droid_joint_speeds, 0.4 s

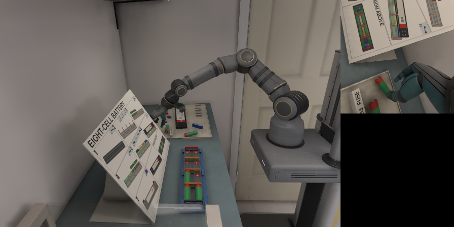R joints -131 -49 -123 87 -57 30 -3, 622 -68 911, 10 -22 -97, 92 39 0, 16, tips 12 19 105, 13 59 106, 6 37 62. Torso joints 511. Base. Camera 461 853 1389, 9 -91 -41, -100 -8 -6

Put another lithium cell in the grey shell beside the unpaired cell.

[0.00, 0.00, -0.01, 0.01, -0.01, -0.02, 0.01, 0.80, 0.000, 0.000, 0.000, 0.000, 0.000, 0.000, 0.000, 0.000, 0.000, 0.000, 0.000, 0.000, 0.000]
